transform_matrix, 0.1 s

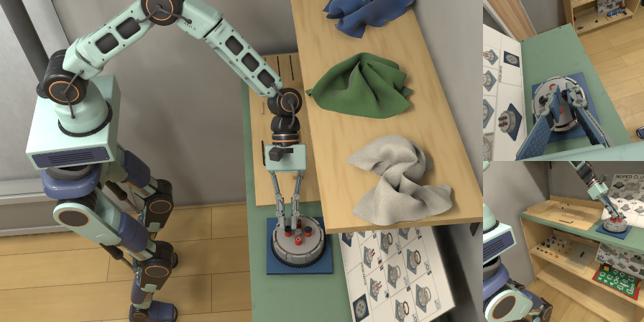R 538 -367 967, -8 -71 -70, -99 12 0, 15. Base. Camera 476 -1106 2109, -2 63 -77, 99 -8 -9
matrix: -0.083 -0.993 -0.082 0.538 -0.697 0.117 -0.708 -0.367 0.712 -0.002 -0.702 0.967; gripper: 0.015
base: 0.000 0.000 0.000

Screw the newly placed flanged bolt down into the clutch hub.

matrix: -0.067 -0.996 -0.062 0.537 -0.717 0.091 -0.691 -0.367 0.694 -0.001 -0.720 0.970; gripper: 0.023
